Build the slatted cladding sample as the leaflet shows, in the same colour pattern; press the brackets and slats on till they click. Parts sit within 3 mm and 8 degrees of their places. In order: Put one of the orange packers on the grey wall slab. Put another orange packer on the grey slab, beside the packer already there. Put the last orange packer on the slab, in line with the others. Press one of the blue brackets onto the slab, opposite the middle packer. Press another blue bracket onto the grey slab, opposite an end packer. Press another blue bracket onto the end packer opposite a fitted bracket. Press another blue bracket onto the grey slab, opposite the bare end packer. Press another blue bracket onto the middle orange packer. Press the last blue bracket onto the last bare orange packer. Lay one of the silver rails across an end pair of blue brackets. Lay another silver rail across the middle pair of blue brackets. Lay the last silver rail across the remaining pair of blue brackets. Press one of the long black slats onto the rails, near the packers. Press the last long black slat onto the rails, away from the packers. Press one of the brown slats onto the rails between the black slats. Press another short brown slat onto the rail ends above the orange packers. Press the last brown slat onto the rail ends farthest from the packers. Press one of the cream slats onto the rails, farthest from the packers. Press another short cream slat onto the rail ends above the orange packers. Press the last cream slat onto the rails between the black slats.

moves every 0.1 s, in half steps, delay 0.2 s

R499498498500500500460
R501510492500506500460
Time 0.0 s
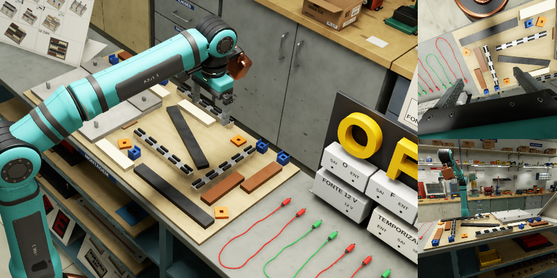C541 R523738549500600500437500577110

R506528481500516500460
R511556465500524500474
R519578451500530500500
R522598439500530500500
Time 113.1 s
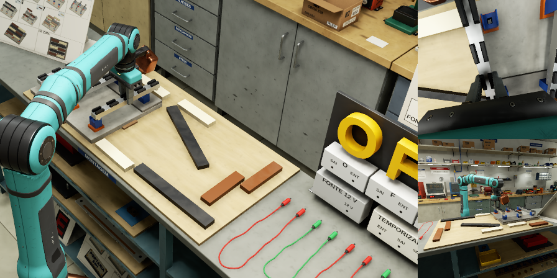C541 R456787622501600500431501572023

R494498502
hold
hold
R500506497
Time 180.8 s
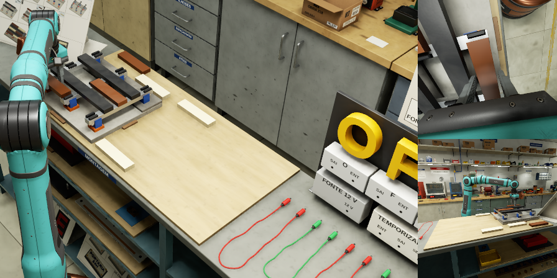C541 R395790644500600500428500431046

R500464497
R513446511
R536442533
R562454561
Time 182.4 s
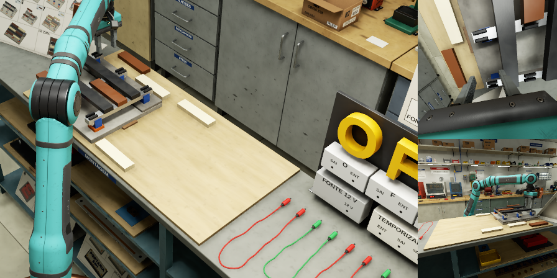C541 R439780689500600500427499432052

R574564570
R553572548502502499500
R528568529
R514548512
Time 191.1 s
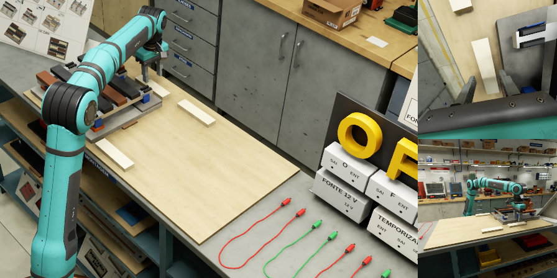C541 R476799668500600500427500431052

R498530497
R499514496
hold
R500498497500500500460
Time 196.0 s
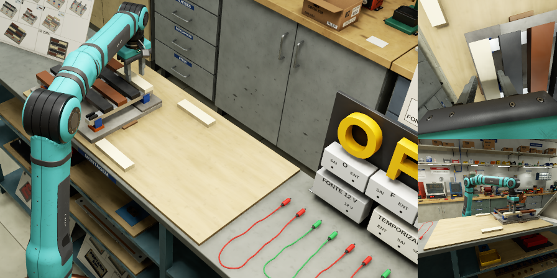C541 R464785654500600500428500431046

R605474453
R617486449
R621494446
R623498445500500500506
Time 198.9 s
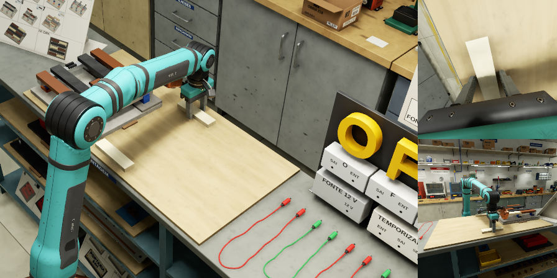C541 R516808633500600500428500431037

R499494498500500500490
R498474497500500500490
R495450496
R485420493
R472400493
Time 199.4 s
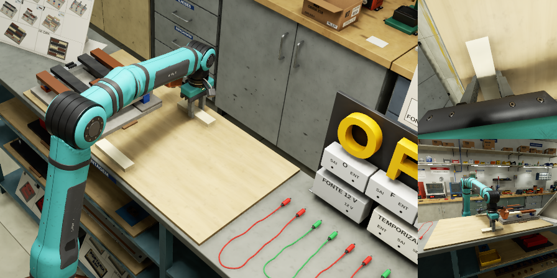C541 R515805633500600500428500431037

R447392489
R422394485
R396412480
R379432477
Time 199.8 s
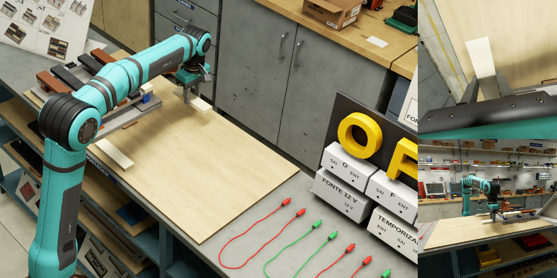C541 R508789631500600500428500431037

R369458474
R364476473
R360488471
R358494472
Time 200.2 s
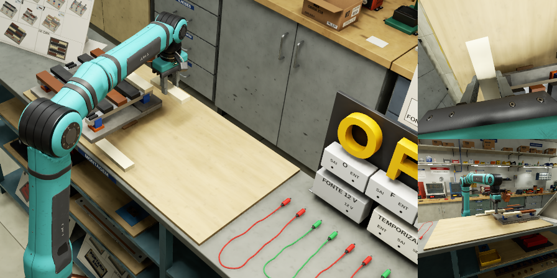C541 R488780628500600500428500431037

R358496472
R357498474
R358498472
R358498472
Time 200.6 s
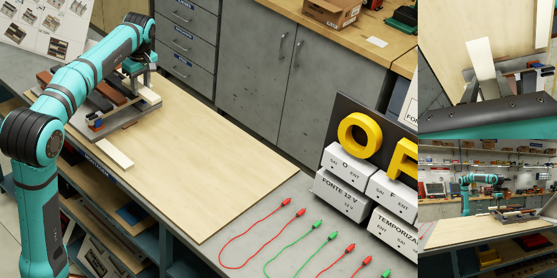C541 R464780624501600500428500431037

R358500472
R358504472
R368510475
R383514476
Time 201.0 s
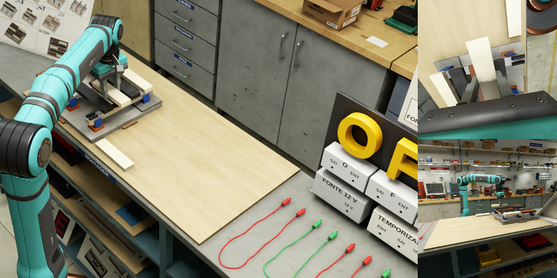C541 R440780619501600500428500431037

R410520482
R436524487
R464518492
hold
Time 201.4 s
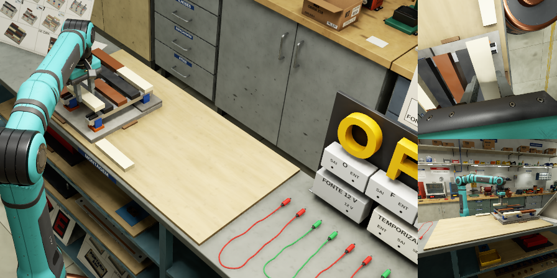C541 R424783616500600500428500431037

R495500496
hold
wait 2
R499508498
R499516498
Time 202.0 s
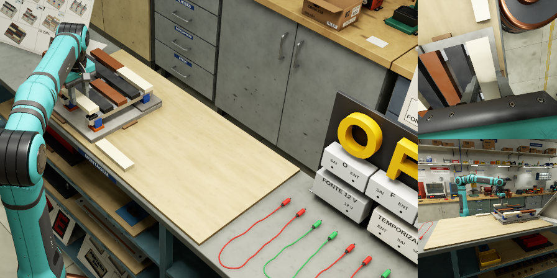C541 R422785616500600500428500431037

R499522498
R499522498
R500522497
R500524497
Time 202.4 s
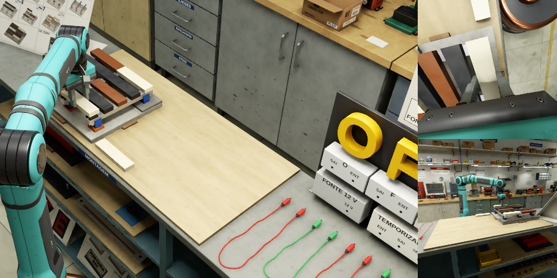C541 R422788616500600500428500431037

R500528497
R499532498
R500528497
R500526497
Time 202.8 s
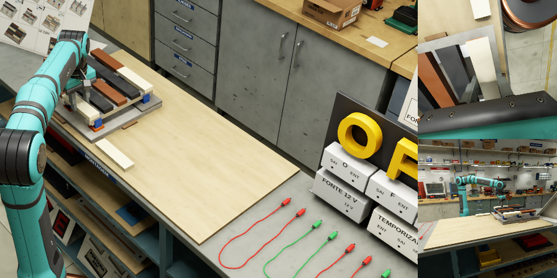C541 R421791616500600500428500431037

R500510497
R500496497
R500492497
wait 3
R500492497500500500510
R500492497500500500509
hold
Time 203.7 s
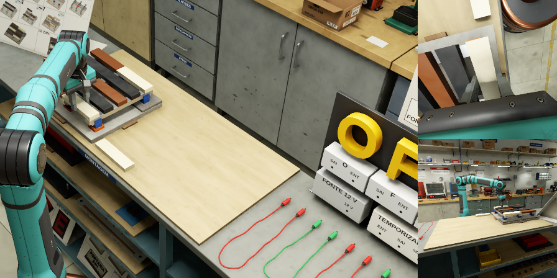C541 R421791616500600500428500431038

hold
R499486496
R504468492
R518456474
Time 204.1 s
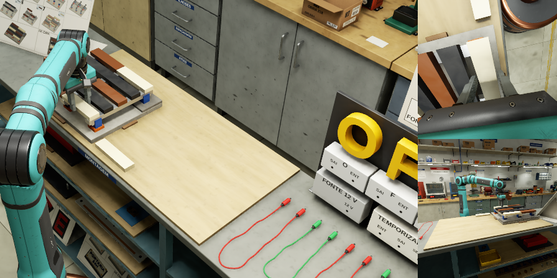C541 R422790616500600500428500431046

R539456449
R561466421
R576480400
R583490390500502500506
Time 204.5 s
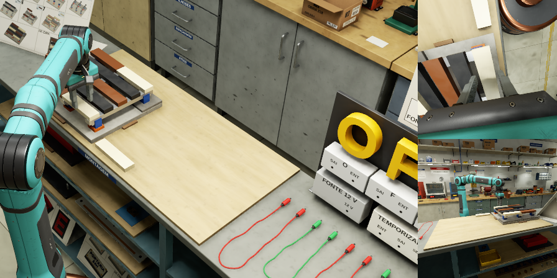C541 R427784610500600500428500431046

R586496387
R586502387
R587514389
R578532400
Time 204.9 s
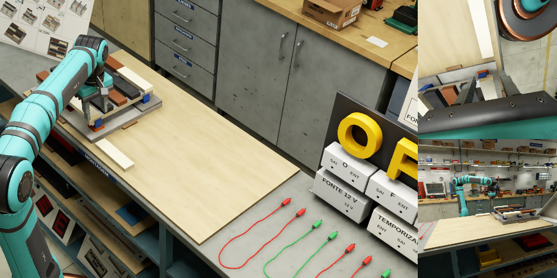C541 R441783592499600501427500431052

R563554420
R543566444
R524568468
R511552485
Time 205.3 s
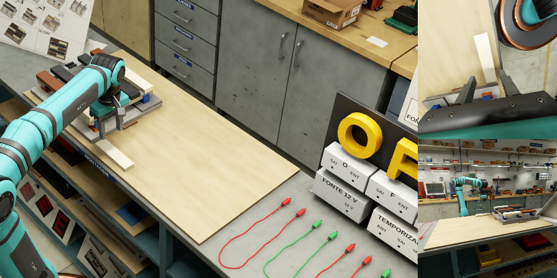C541 R452790578499600501427499431052

hold
R500510497
hold
hold
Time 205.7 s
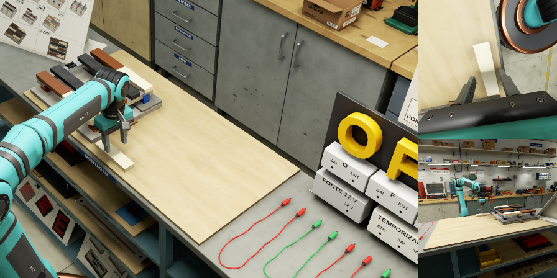C541 R454797576499600500427500431052

hold
hold
hold
R497500500
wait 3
R499512498
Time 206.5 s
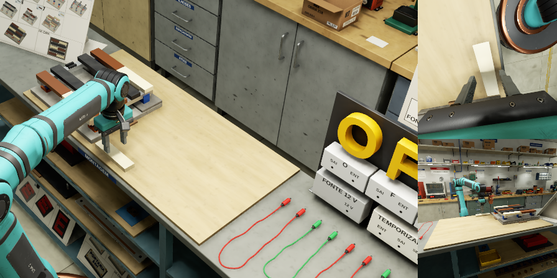C541 R454797576500600500427500431052

R497528500499502498500
R497544500
R497550500
R499546498
R499534498
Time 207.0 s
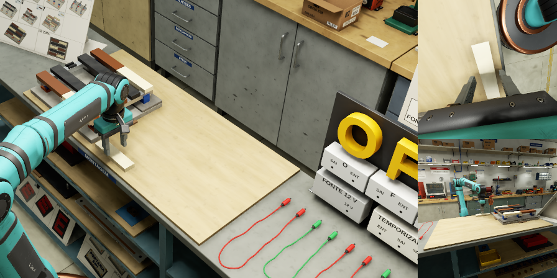C541 R454802576500600499427500432052

R499520498
R499508498
hold
R499498498502500499460
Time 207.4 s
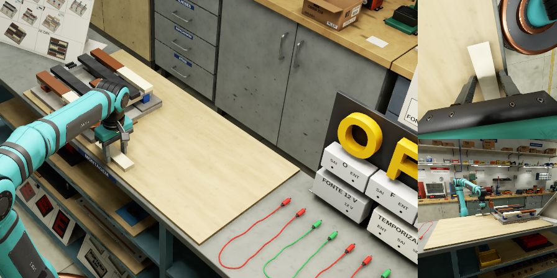C541 R454808576500600499427500432052

R499498498502500499460
R499498498500500500460
R499498498500500500490
R499494498500500500490
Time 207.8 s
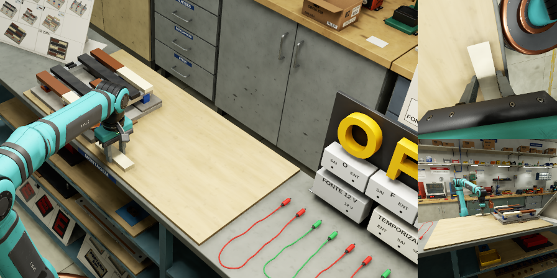C541 R454808576501600500427500432037

R499478498500500500490
R499456498
R498428501
R496406505
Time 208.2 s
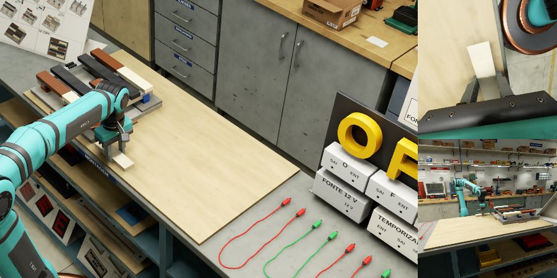C541 R453807576500600500427500432037

R490390520
R481388539
R470404567
R459428592501498502500
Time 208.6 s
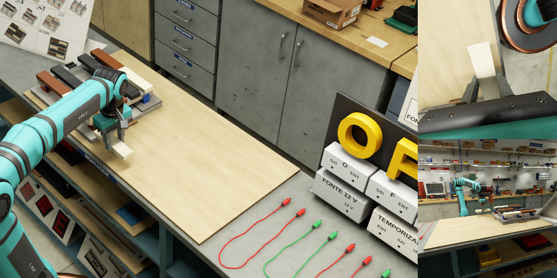C541 R453791578500600500427500432037

R452458610
R446480619
R445494622
R444500623
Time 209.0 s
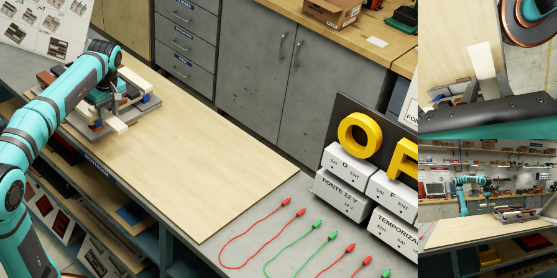C541 R446780593500600500427500431037

R445500622
R444500623
R445498622
R444500623
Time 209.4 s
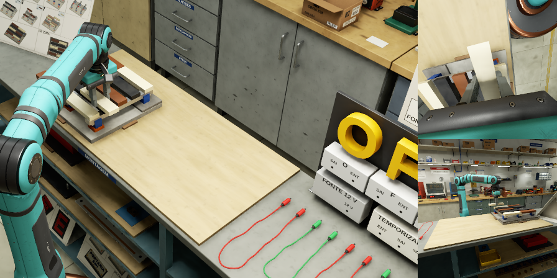C541 R437780613500600500427500431037

R445498622
R445500622
R447500621500498500500
R447502618
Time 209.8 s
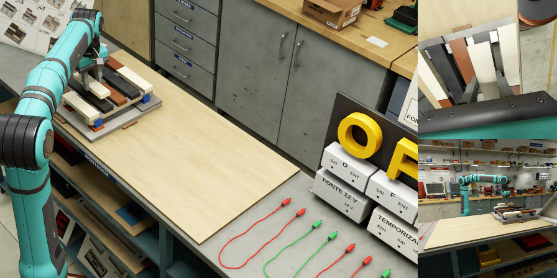C541 R428780634500600500427500431037

R452506610
R458512595
R468520571
R479526545
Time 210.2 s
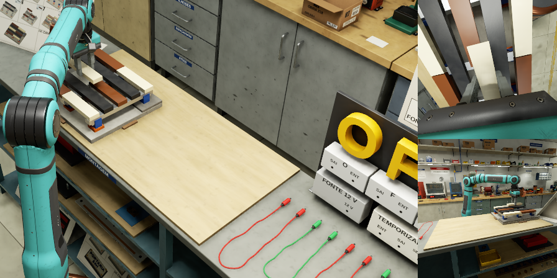C541 R420781654500600499428500431037

R489520523
hold
hold
hold
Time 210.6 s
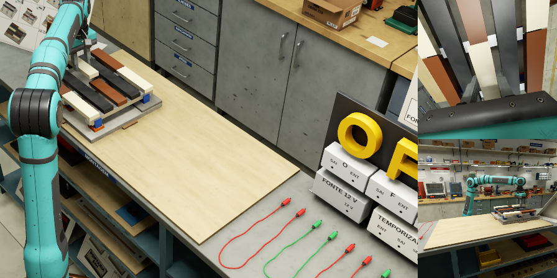C541 R416785662500600499428500431037

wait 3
R499496496
hold
hold
R500506497
R499516498
R499522498
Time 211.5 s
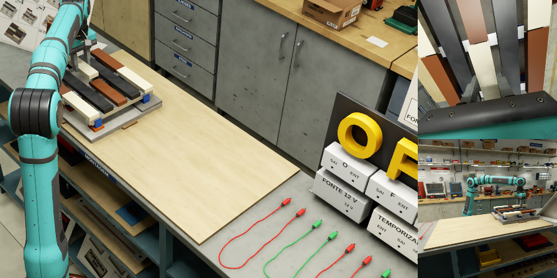C541 R416785662500600500428500431037

R498522497
R498522497
R500524497
R500528497
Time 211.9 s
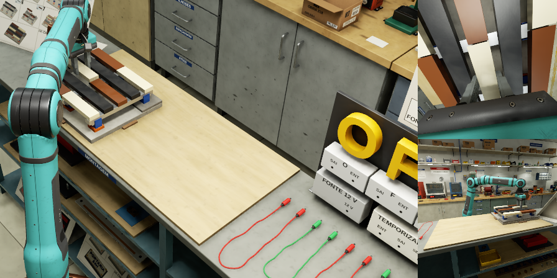C541 R416789662500600500428500431037

R500530497
R499528498
R500524497
R500510497
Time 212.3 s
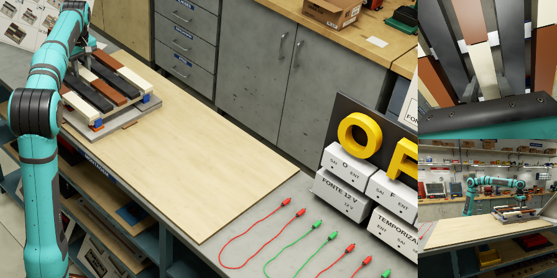C541 R416791662500600500428500431037

R500494497
R499490496
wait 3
R499490496500500500510
R499490496500500500509
hold
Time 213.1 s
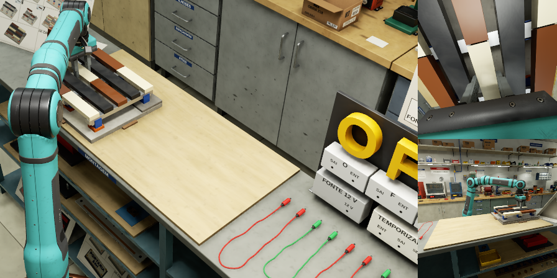C541 R416791662500600500428500431038

hold
R500488500
R500466497
R500440497
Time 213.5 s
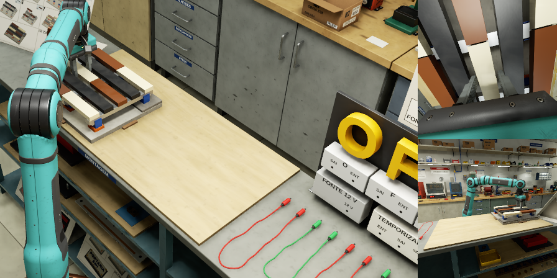C541 R416790662500600500428500431046

R500412497
R500398497
R499392498
R499404496500500500540
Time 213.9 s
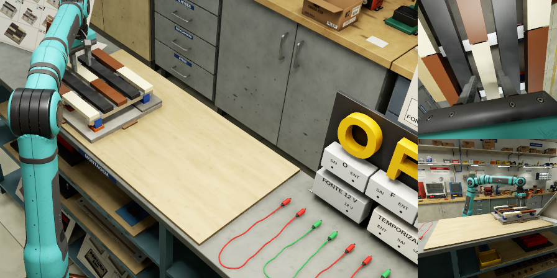C541 R416780662500600500428500431046

R498420497500500500540
R500444497500500500540
R500468497500500500532
R500486497
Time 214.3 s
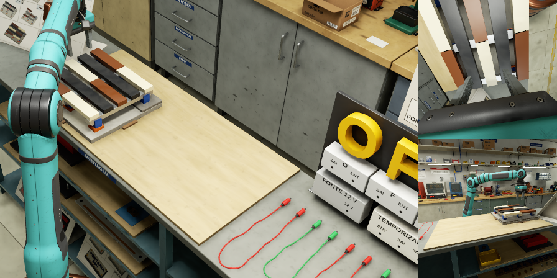C541 R416765662500600500428500431088

hold
hold
hold
hold
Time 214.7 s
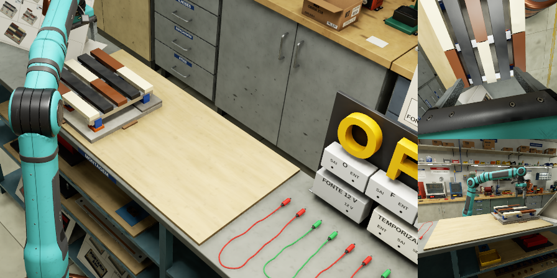C541 R416763662500600500428500431110

hold
hold
hold
hold
